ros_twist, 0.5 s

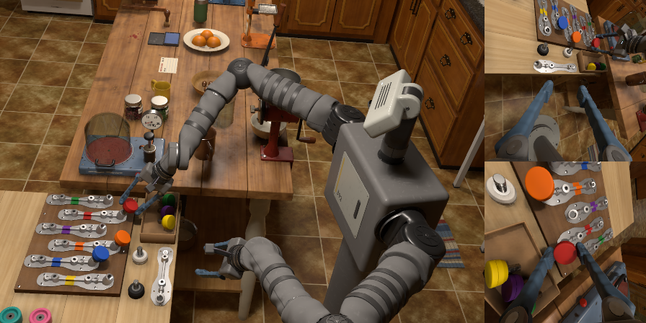R 666 -334 23, 58 -6 -81, 75 -33 57, 46. L 485 10 122, 40 -58 -70, -45 -80 40, 53. Camera 712 994 1346, -22 -73 -65, -97 21 9

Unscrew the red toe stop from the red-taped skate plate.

right_twist: {linear: {x: 0.002, y: 0.000, z: -0.001}, angular: {x: 0.74, y: -0.13, z: -1.13}}
right_gripper: {position: 0.056}
left_twist: {linear: {x: 0.000, y: 0.000, z: 0.000}, angular: {x: 0.00, y: 0.00, z: 0.00}}
left_gripper: {position: 0.053}
